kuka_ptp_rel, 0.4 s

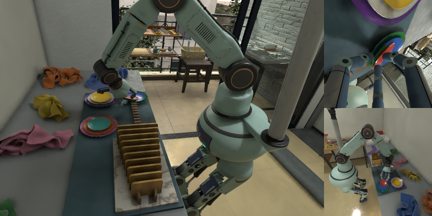R joints 12 36 104 -42 57 146, 362 -238 54, -37 -52 -77, -45 -62 64, 22, tips 0 -19 147, 16 10 147, -17 10 147. Torso joints 243. Base. Camera 440 627 548, -24 -81 -53, -97 23 9

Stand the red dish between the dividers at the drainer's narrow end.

PTP_REL {A1 0.15, A2 0.27, A3 0.03, A4 -0.20, A5 -0.29, A6 0.15}
GRIP(0.0)
SET_thumb({thumb_x 0.0, thumb_y 4.8, thumb_z 0.0})
SET_index({index_x -3.5, index_y -1.5, index_z 0.1})
SET_middle({middle_x 3.3, middle_y -2.8, middle_z 0.1})
